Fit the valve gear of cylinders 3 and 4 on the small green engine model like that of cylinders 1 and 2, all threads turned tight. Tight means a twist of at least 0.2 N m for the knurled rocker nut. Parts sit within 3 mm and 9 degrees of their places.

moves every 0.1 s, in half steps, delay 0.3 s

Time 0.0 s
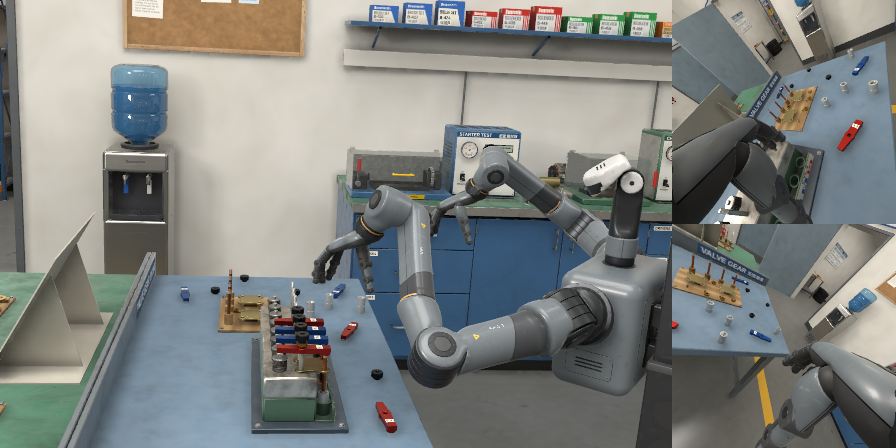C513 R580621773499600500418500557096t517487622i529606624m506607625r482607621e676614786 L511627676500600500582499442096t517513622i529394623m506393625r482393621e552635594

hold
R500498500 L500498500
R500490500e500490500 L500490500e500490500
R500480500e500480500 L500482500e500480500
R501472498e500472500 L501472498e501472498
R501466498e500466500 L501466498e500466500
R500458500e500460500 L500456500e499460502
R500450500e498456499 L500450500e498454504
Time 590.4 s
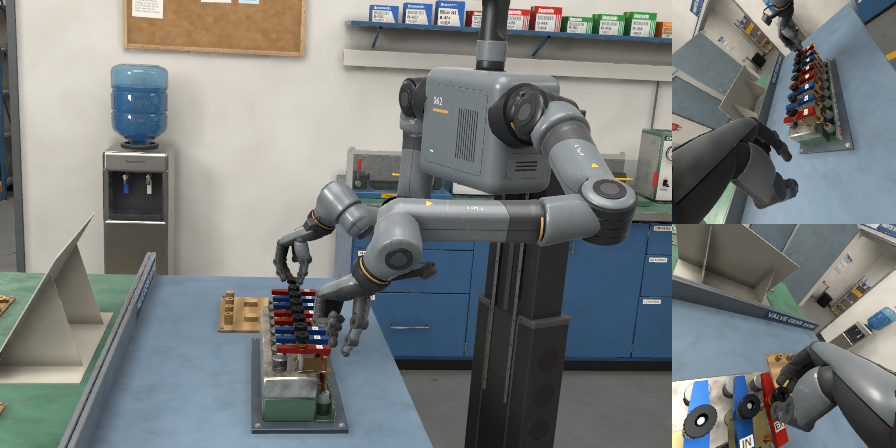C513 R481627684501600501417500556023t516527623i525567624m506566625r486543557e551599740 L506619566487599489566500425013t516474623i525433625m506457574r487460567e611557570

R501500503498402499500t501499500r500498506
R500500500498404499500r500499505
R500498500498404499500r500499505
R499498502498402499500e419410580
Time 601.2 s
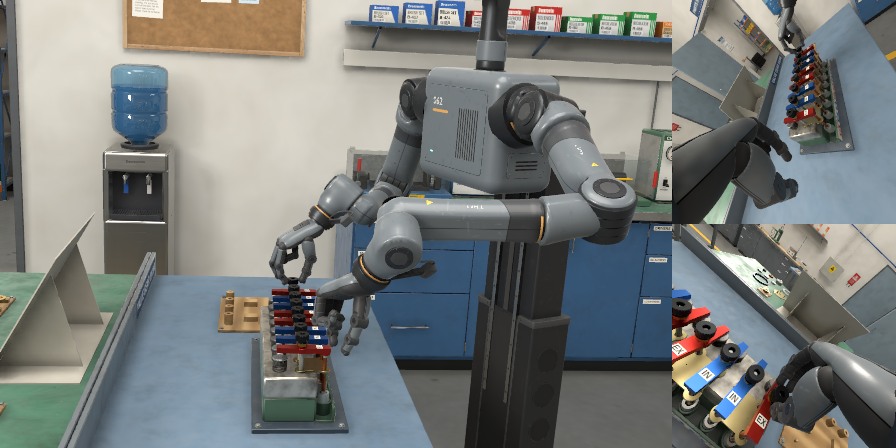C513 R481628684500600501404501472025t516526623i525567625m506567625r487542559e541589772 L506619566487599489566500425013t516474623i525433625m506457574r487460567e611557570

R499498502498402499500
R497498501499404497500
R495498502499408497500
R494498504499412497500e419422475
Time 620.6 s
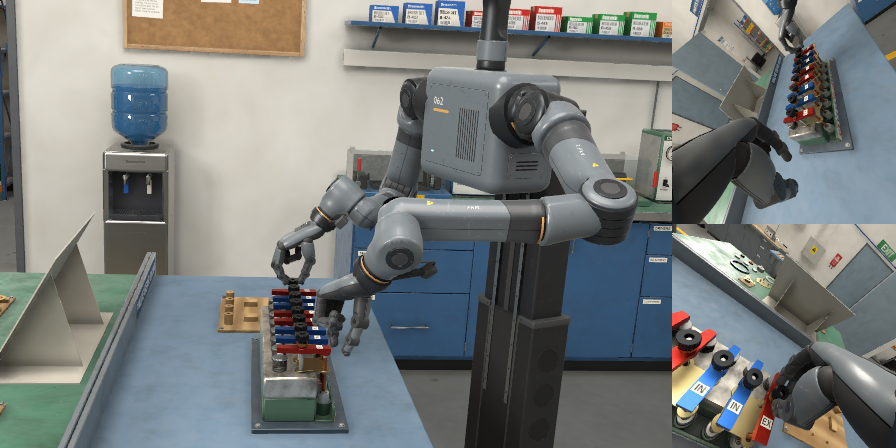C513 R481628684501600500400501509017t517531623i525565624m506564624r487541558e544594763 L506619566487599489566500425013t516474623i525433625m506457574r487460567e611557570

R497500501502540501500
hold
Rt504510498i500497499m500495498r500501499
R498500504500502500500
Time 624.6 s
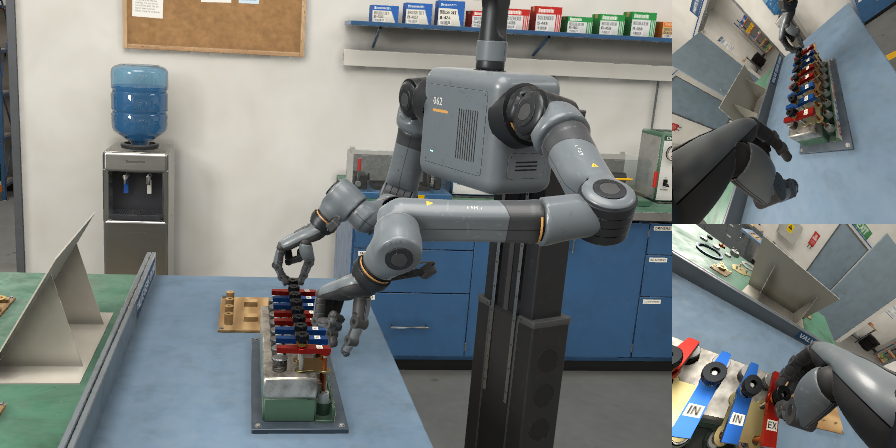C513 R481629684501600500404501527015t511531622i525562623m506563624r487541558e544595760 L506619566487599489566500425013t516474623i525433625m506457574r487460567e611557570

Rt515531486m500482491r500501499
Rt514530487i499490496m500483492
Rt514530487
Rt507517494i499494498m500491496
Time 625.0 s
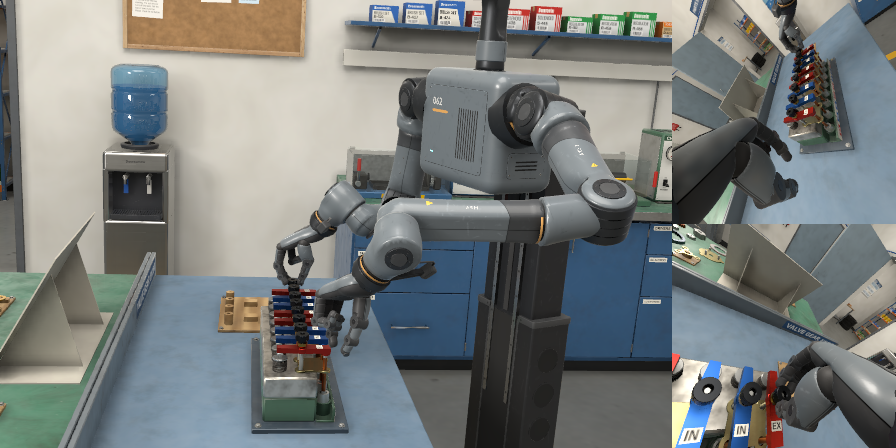C513 R481629684500600500408500540015t511532622i525562623m506563624r487542557e545597752 L506619566487599489566500425013t516474623i525433625m506457574r487460567e611557570

Rt499502500i500499500m500499500
R499500502500500500500t498500500i500501500m500501500
R499500502500496500500t499499500i500502500m500501500
R501500503500478500500t500499499i500502500m500502500
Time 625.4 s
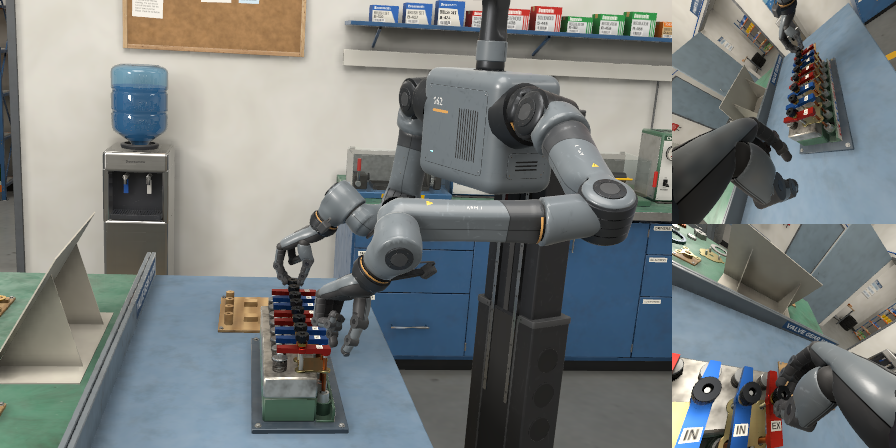C513 R481629684500600501408500539016t513531622i525562623m506564624r486543556e545597753 L506619566487599489566500425013t516474623i525433625m506457574r487460567e611557570

R503500504500446500500t501499499i500503500m500503500e484476568
R503498504500422500500t501499499
R501498503499412497500i500501500m500501500
R501498503499410497500i500499500e461436595
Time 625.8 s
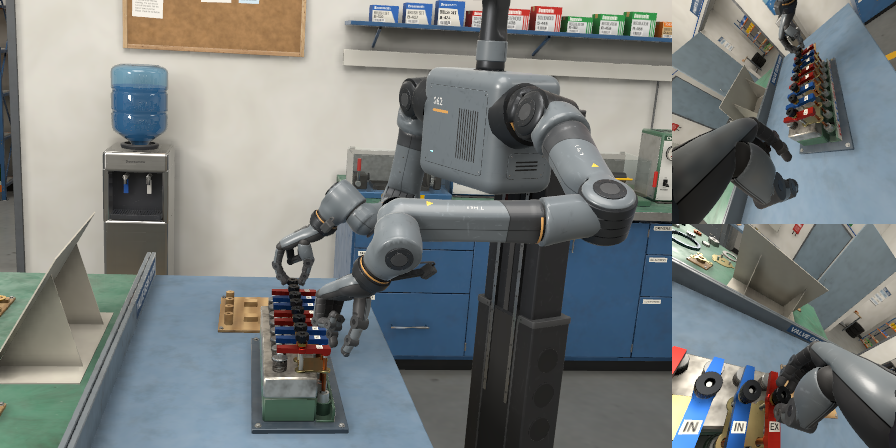C513 R481628684500600501404500528021t511528622i525565624m506566625r486543556e545597755 L506619566487599489566500425013t516474623i525433625m506457574r487460567e611557570

R502498501498408499500t502498501i500500501r500499505
R502500501498410499500
R500502500498410499500r500499504
R499500502498428499500i500499500
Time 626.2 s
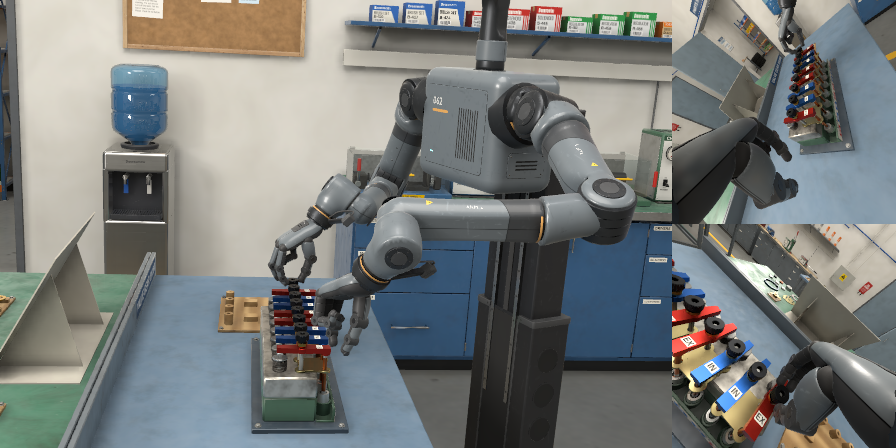C513 R481628685501600501407501464023t512527622i525566624m506567625r486543556e538586775 L506619566487599489566500425013t516474623i525433625m506457574r487460567e611557570

R499498502498464499500r500499501
R500498500498490499500t501500500r500499501
hold
hold
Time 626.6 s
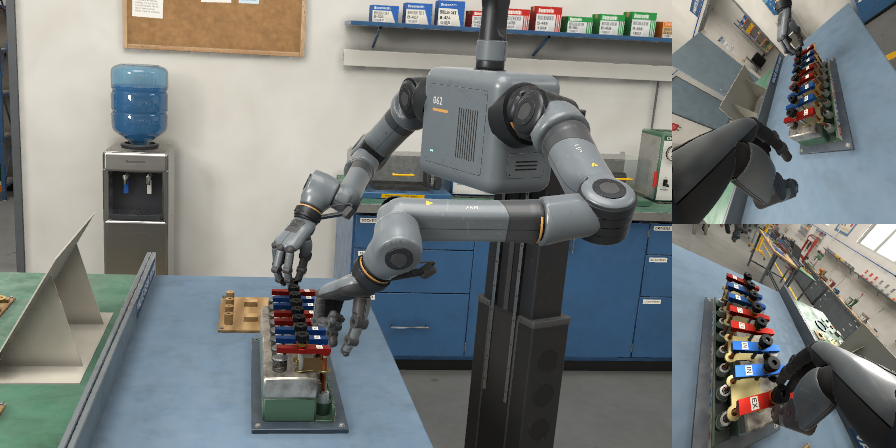C513 R481629685500600501441501419025t514525623i525567625m506567625r487541561e526569788 L506619566487599489566500425013t516474623i525433625m506457574r487460567e611557570

hold
Rt502501501i500498500m500498500r500500505
Rt502506501i500496500m500495500
Rt502509501i500498500
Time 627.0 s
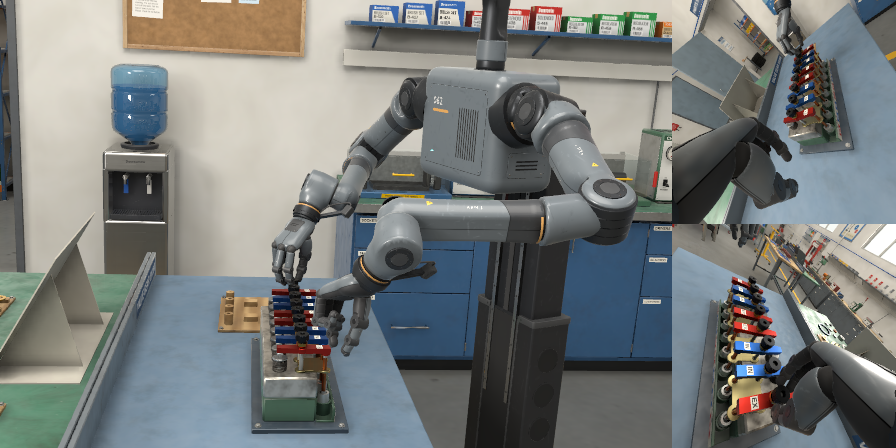C513 R481628684500600500443501418025t515525623i525566625m506567625r487540562e524567789 L506619566487599489566500425013t516474623i525433625m506457574r487460567e611557570

Rt501505500i500501500m500495500
Rt501505498i500496499m500498499
Rt502519493i499488497m500491496r500500498
Rt503525490i499485495m500488494r500500497
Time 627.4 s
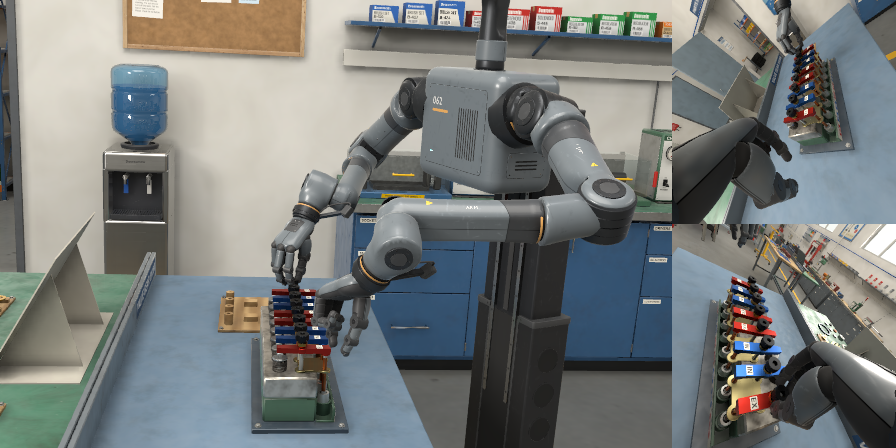C513 R481628684500600500443501418019t516529624i525565625m506564625r487540567e524568789 L506619566487599489566500425013t516474623i525433625m506457574r487460567e611557570

Rt503525491
R500500500500502500500i499486495r500500497
R500500500500528500500m500489495r500500497
R501500498500556500500e547560472
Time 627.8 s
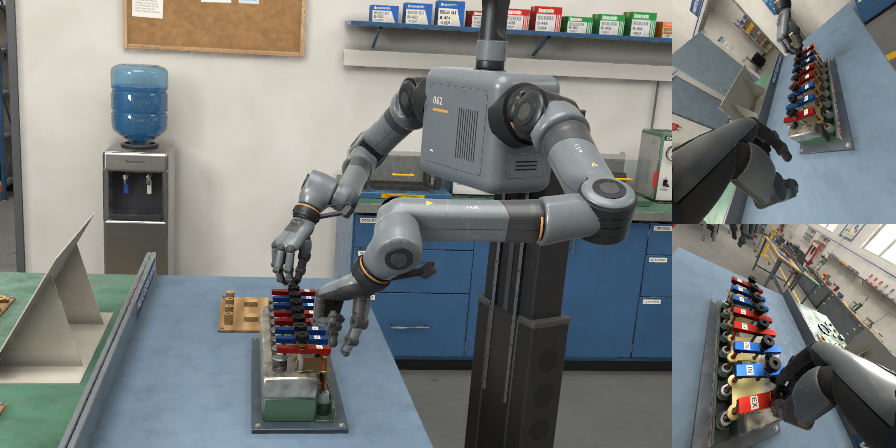C513 R481629685501600500443501418016t517531623i525564625m506562624r487541565e524568789 L506619566487599489566500425013t516474623i525433625m506457574r487460567e611557570

R501500498502572501500t504525490m500488495r500500497
R500500500502574501500t507528488i499486495m500486494
R498500499500574500500t510530487i499485495m500484493r500500497
R497500501500574500500t512531487m500483492r500501497e538556429
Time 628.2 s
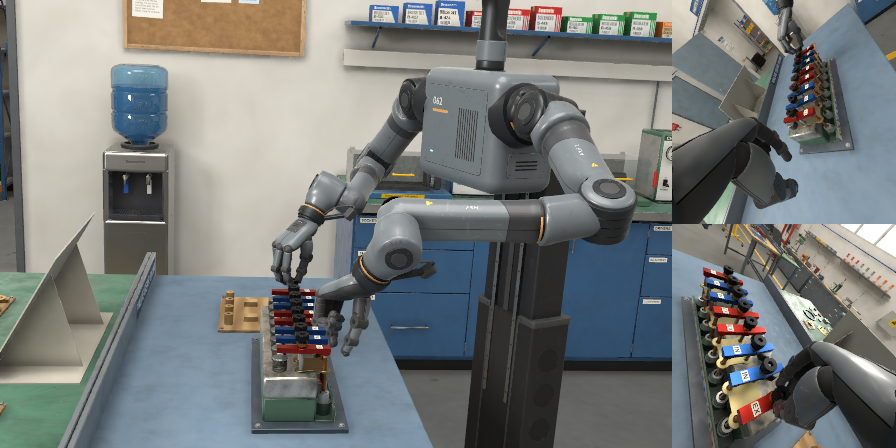C513 R481628684501600500423501437015t513531623i525562624m506563624r487541561e530574786 L506619566487599489566500425013t516474623i525433625m506457574r487460567e611557570

R501500498500576500500t513531487m500486493
R500500496502572501500t514529488m500488494
R503498490502546501500t514526490m500494497r500501499
Rt514523491i499485494m500499500
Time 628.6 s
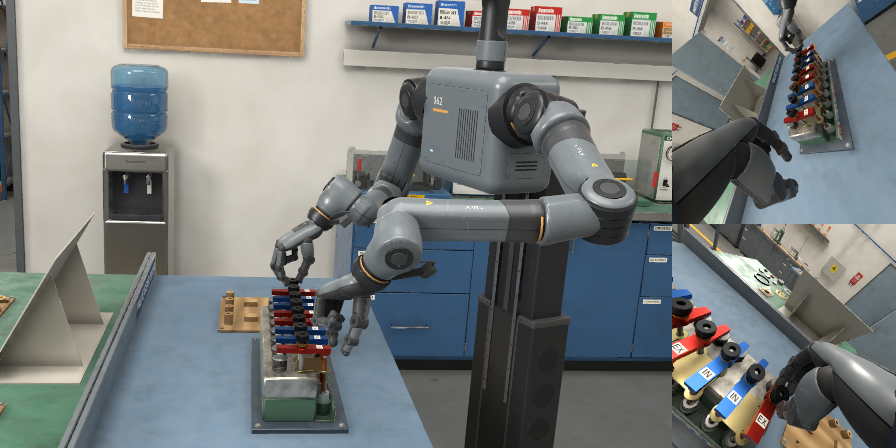C513 R481629685501600500401501488012t509532622i525563624m506559623r487541558e540588773 L506619566487599489566500425013t516474623i525433625m506457574r487460567e611557570

Rt515521492i499484494m500500501r500501499 L502502496
Rt515520493m500500501
Rt511516495i499487496
Rt503506499i499495499
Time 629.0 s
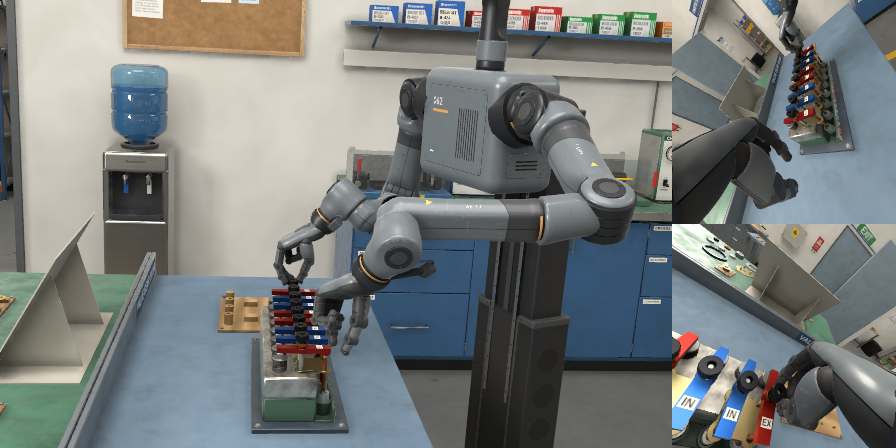C513 R481629686500600501401500516010t510534622i525565625m506555621r486542557e544594762 L506619566487599489566500425013t516474623i525433625m506457574r487460567e611557570

Rt498500499i500499500m500500499
Rt498500499i500501500m500501499
Rt500499499i500502499m500502499
Rt501499500i500502500m500502500 L498500499
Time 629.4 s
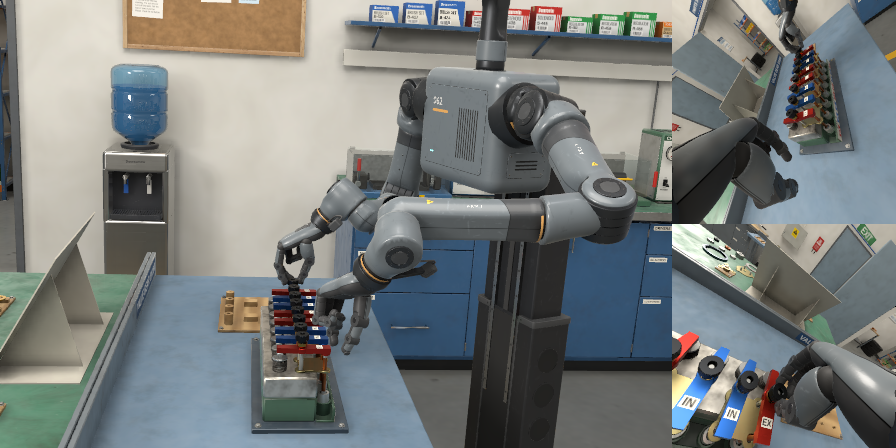C513 R481628685500600501401500516012t511532622i525566625m506556622r486543556e544594761 L506619566487599489566500425013t516474623i525433625m506457574r487460567e611557570

Rt501497500i500504500m500504500
Rt501497500m500505500 L499502497
Ri500501500
R499500493498498499500t500499500i500498500
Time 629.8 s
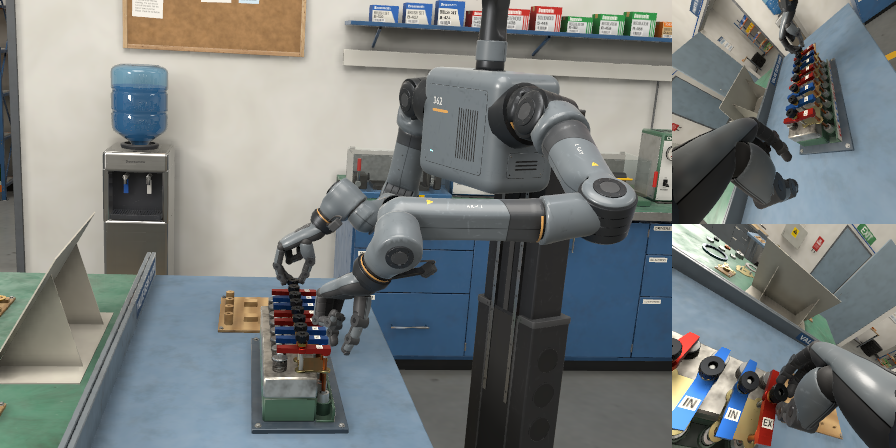C513 R481629685501600501401500516016t510531622i525568625m506558622r486543556e544594761 L506619566487599489566500425013t516474623i525433625m506457574r487460567e611557570

R501500498500494500500i500498500
R502500501500464500500e483480543
R502500501498430499500m500499500
R501498503498412499500m500498500
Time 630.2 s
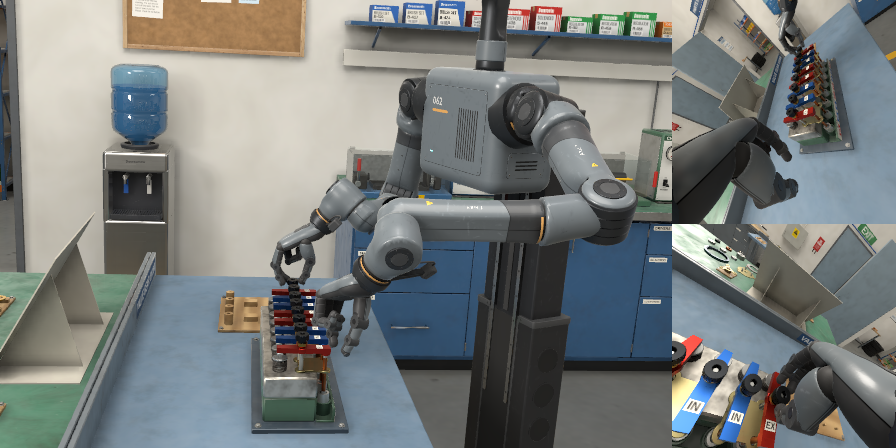C513 R481628684501600501401501516022t510528622i526569625m506564622r486543556e544594761 L506619566488599489566500425013t516474623i525433625m506457574r487460567e611557570

R499496502498408499500m500497500e451426589
R500498500500408500500
R500498500500408500500m500497499
R501500498499408497500
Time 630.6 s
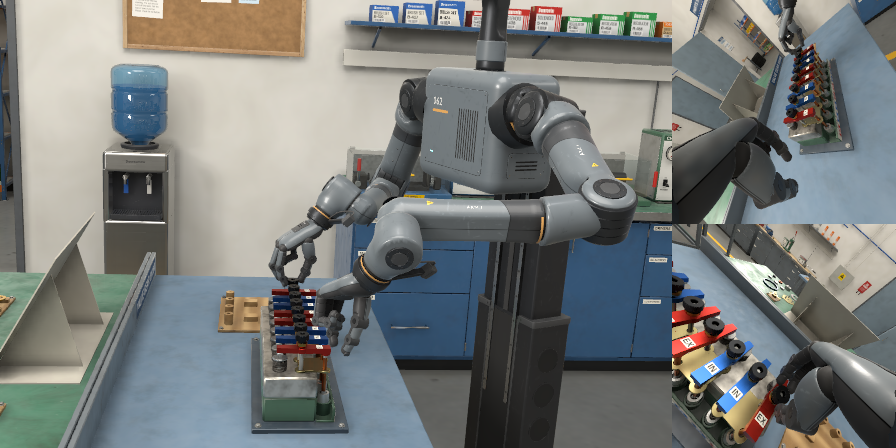C513 R481628684501600501407501464022t511528622i525568625m506563622r486543556e539587775 L506619566487599489566500425013t516474623i525433625m506457574r487460567e611557570

R503502499499414497500
R502500501498446499500
R502498501498480499500
hold
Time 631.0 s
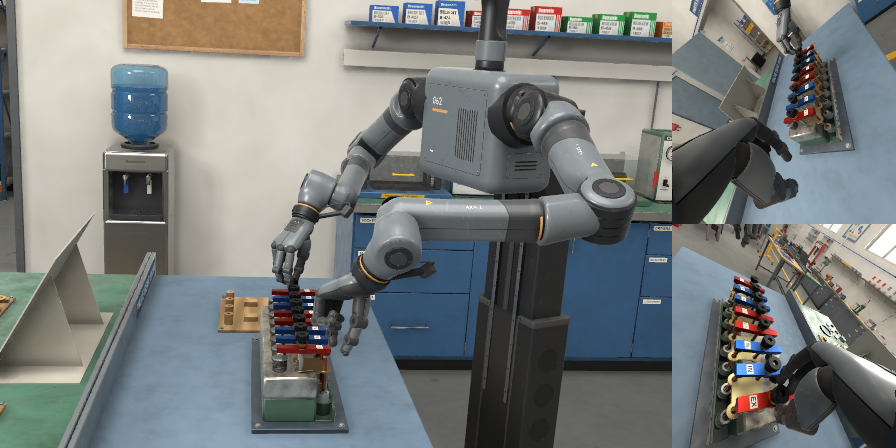C513 R481629684500600502451501413021t511528622i525568625m506562622r486543556e523567788 L506619566488599489566500425013t516474623i525433625m506457574r487460567e611557570

hold
Rt506499502i500497500m500504503r500498510
Rt506502502i499494500m500505503r500498511
hold
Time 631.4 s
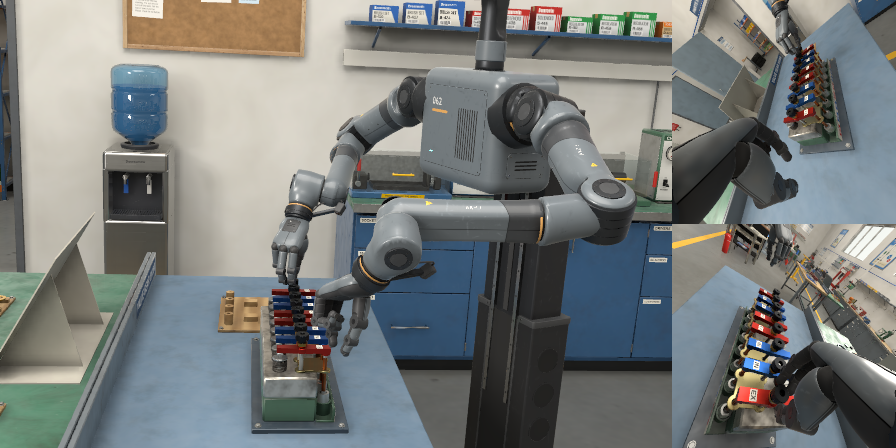C513 R481629685500600501467501406021t511528622i525568625m506561622r486543556e516559790 L506619566488599489566500425013t516474623i525433625m506457574r487460567e611557570

Rt502505500i500499499r500500503
Rt501505499i500496499m500497499
Rt503518495i499489497m500491497r500500498
Rt503523492i499486496m500488495r500500497
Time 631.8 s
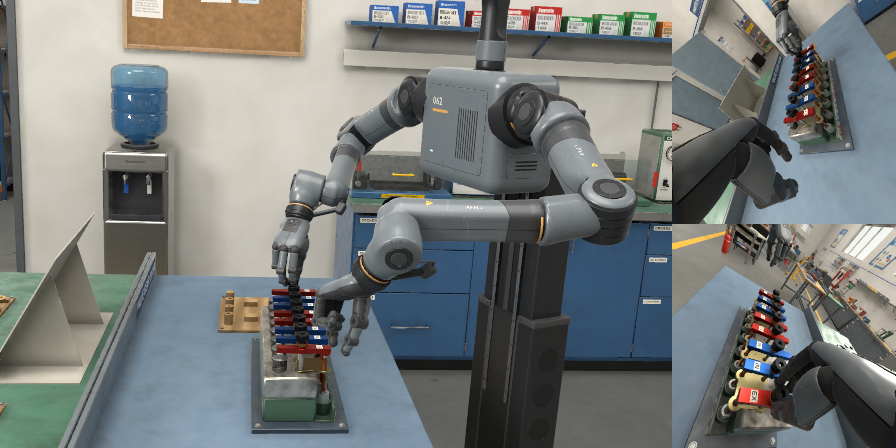C513 R481628684500600501466501406021t516528624i525565625m506566625r487541567e516559790 L506619566487599489566500425013t516474623i525433625m506457574r487460567e611557570

Rt503520493m500491496
R500500500500504500500t503522492i499486495m500491496r500500497
R501500498500524500500t504525491i499485495m500489496r500500497
R501500498500548500500m500490496
R501500498500560500500t506528488i499484494m500488495r500500497
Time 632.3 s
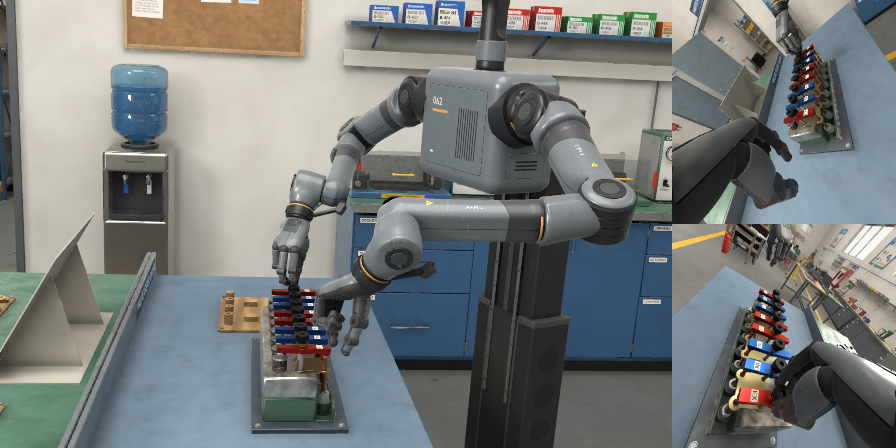C513 R481629685500600501466501406016t515531623i525564625m506563624r487541564e516559790 L506619566487599489566500425013t516474623i525433625m506457574r487460567e611557570

R501500498500562500500t508530487i499483494m500487494e560568474
R501500498501564503500t510532486i499482494m500486494r500500497
R499500497501564503500t510531487i499483494r500501497
R498500499500564500500t511530487i499485494e540558451
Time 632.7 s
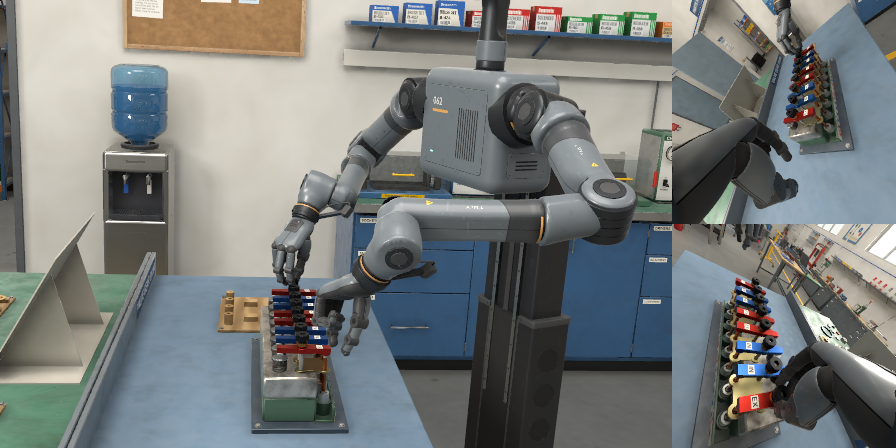C513 R481629684501600500441501420015t512531623i525563625m506563624r487541561e525569788 L506619566487599489566500425013t516474623i525433625m506457574r487460567e611557570

R497500501500560500500t513529488i499488495
R496500503502540501500t514527490i499489496m500486494r500501499
Rt515526490i499491497m500487494
Rt516526491
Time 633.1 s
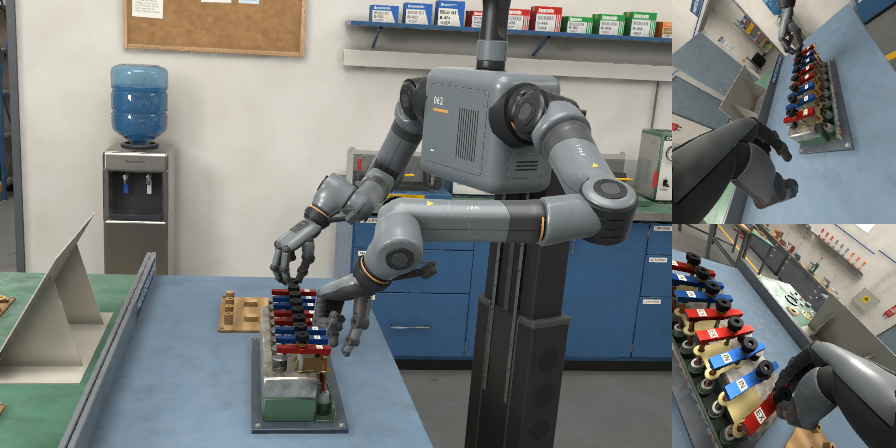C513 R482629683501600500410501456014t509532622i525560624m506564624r487541557e536583779 L506619566487599489566500425013t516474623i525433625m506457574r487460567e611557570

Rt516525491i499491497
Rt512521493i499493497m500490496
R499500502500502500500t504508498i500497499m500496499
Rt499500500i500499500m500501500
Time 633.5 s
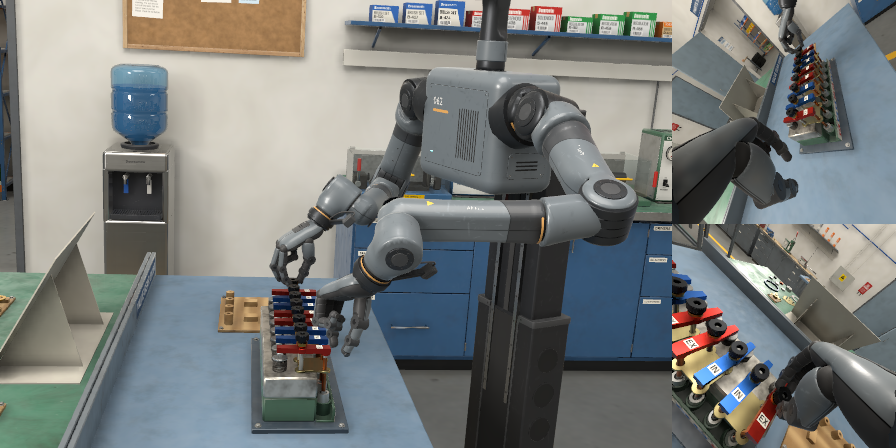C513 R481628683500600500404500472015t509531622i525560624m506564624r486542556e539587775 L506619566487599489566500425013t516474623i525433625m506457574r487460567e611557570

Rt499499500i500501500m500501500
Rt500499500i500502500m500502500
Rt501498500i500502500m500502500
Rt501496500i500503500m500504500
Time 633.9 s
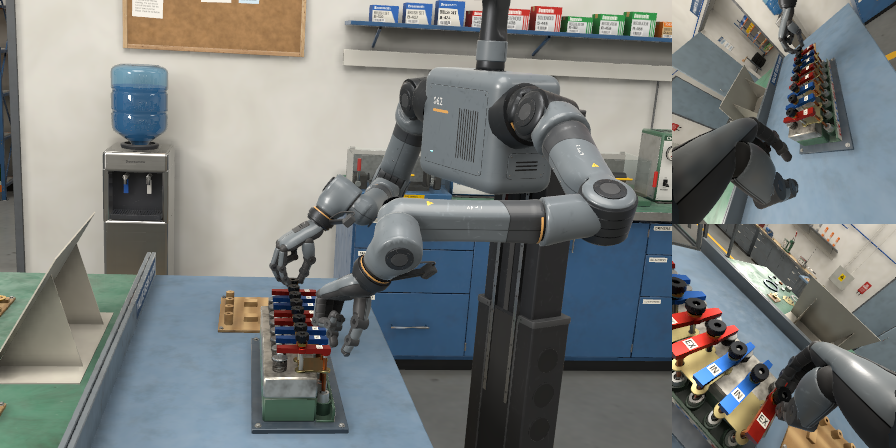C513 R481628683500600500404500472017t509530623i525561624m506565625r486542556e539587774 L506619566487599489566500425013t516474623i525433625m506457574r487460567e611557570

Ri500503500m500502500
Rt500498500m500499500
Rt501499500m500498500r500499502
Rt504500500i500501500m500499500r500499505
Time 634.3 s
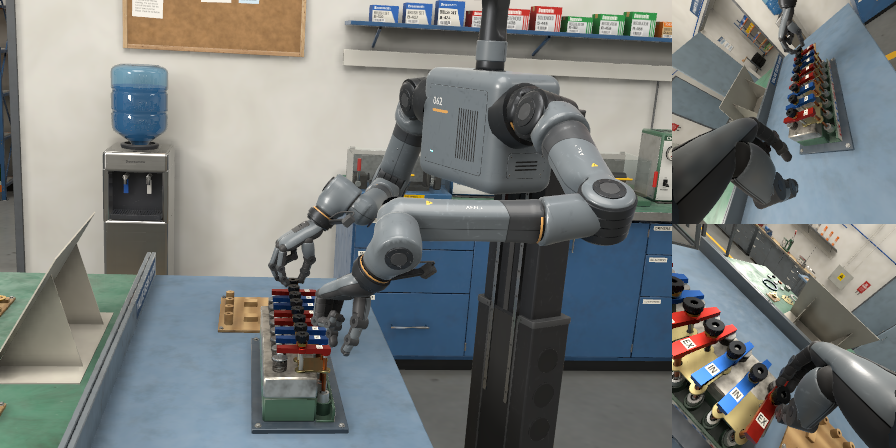C513 R481628684500600500404500473023t509527623i525564625m506568625r486542556e539587774 L506619566487599489566500425013t516474623i525433625m506457574r487460567e611557570

R500492500t506500501i500501500r500499505
R500480500i500501500r500499506
R500462500t504501501i500501500r500499505
R497448501r500499504
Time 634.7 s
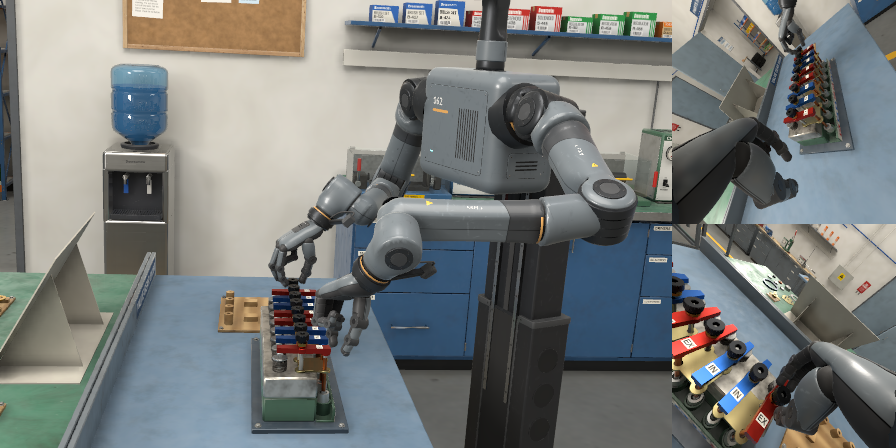C513 R481629684500600501404500473026t510525623i525567624m506568625r487542558e539587774 L506619566487599489566500425013t516474623i525433625m506457574r487460567e611557570

R482448522502498501500r500500503
R462460548504496502500
R451478567506494501500
R443490579506492501500e495452554
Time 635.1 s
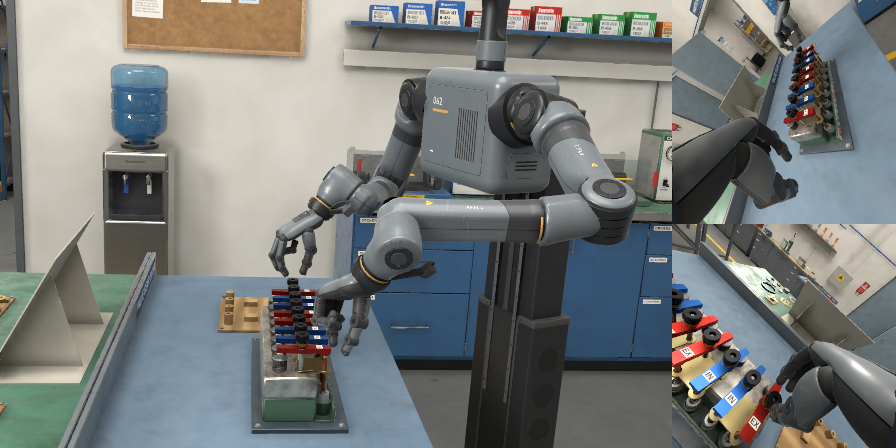C513 R481621684500600500404500472026t516525624i525568624m506568625r487540565e538587774 L506619566487599489566500425013t516474623i525433625m506457574r487460567e611557570

R441496582505492503500e499448555
R440498584507494504500e504450551 L500500500
R444498581507494504500
R442496580507494504500
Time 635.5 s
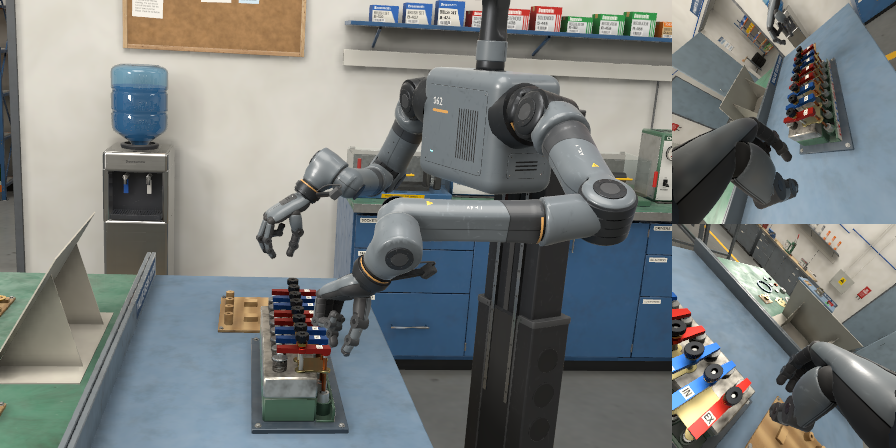C513 R471615697499600504405501468026t516526624i525568624m506568625r487540567e536579783 L506619566487599489566500425013t516474623i525433625m506457574r487460567e611557570

R441498582507494504500
R441498582505492503500
R444498581505492503500
R446498576507494504500
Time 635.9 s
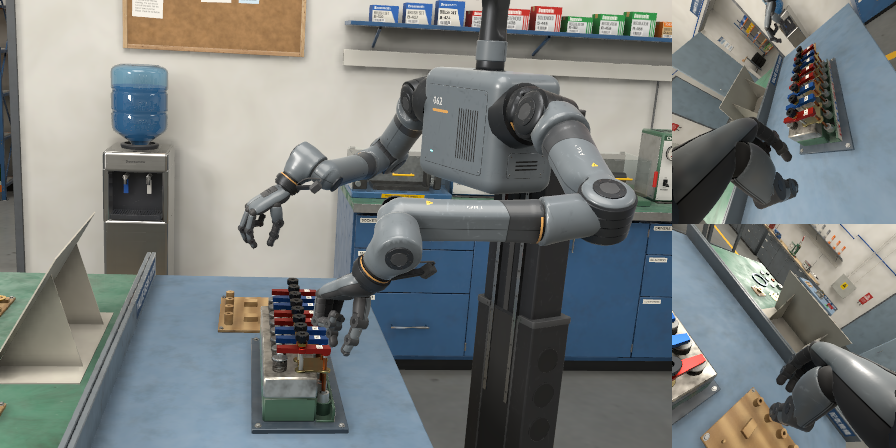C513 R459615716497600509407500463026t516526624i525568624m506568625r487541567e537569793 L506619566487599489566500425013t516474623i525433625m506457574r487460567e611557570

R450498569507494504500
R458500557505496503500
R470510543504498502500
R481520529502498501500
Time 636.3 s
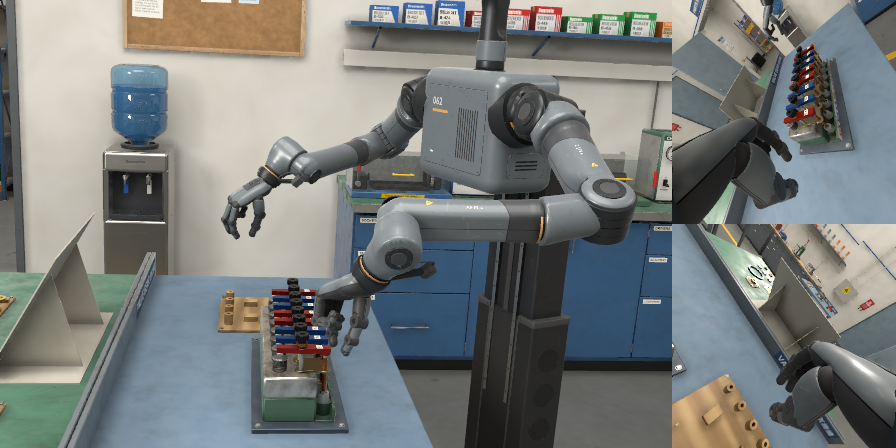C513 R446615734495599513409501458026t516526624i525568624m506568625r487541567e537560798 L506619566487599489566500425013t516474623i525433625m506457574r487460567e611557570

R490520515502498501500
R497516505
hold
hold
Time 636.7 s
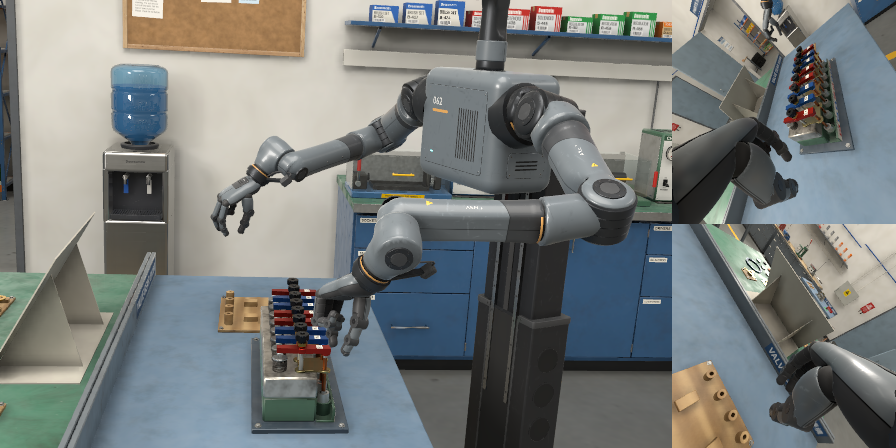C513 R439617743493599515410501456026t516526624i525568624m506568625r487541567e536557800 L506619566487599489566500425013t516474623i525433625m506457574r487460567e611557570

hold
R500500500
hold
hold
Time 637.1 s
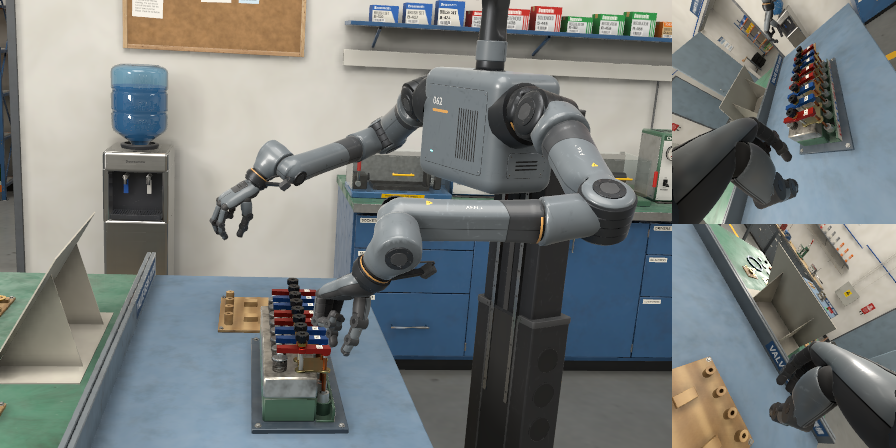C513 R439619744493598516411501455026t516526624i525568624m506568625r487541567e536558799 L506619566487599489566500425013t516474623i525433625m506457574r487460567e611557570

hold
hold
hold
hold
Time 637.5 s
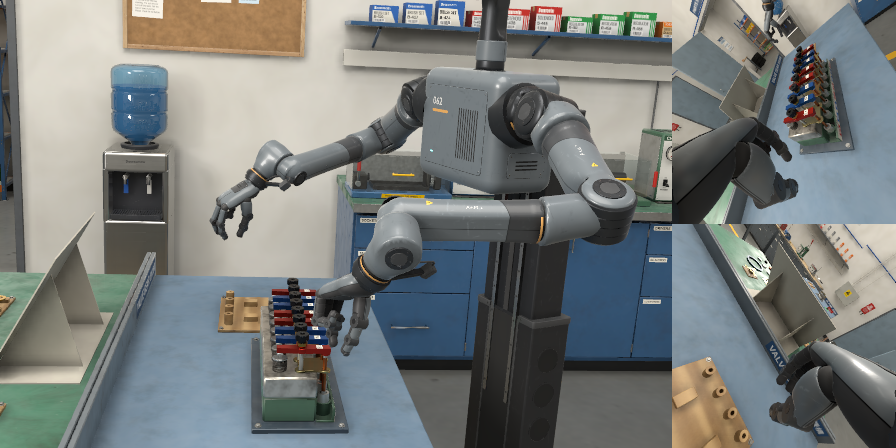C513 R439619744493598516411501455026t516526624i525568624m506568625r487541567e536558799 L506619566487599489566500425013t516474623i525433625m506457574r487460567e611557570

hold
hold
hold
hold
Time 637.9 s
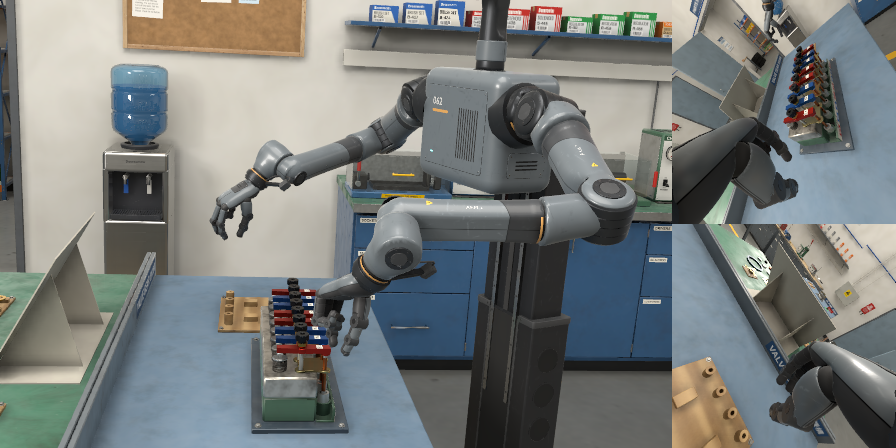C513 R439619744493598516411501455026t516526624i525568624m506568625r487541567e536558799 L506619566487599489566500425013t516474623i525433625m506457574r487460567e611557570

done
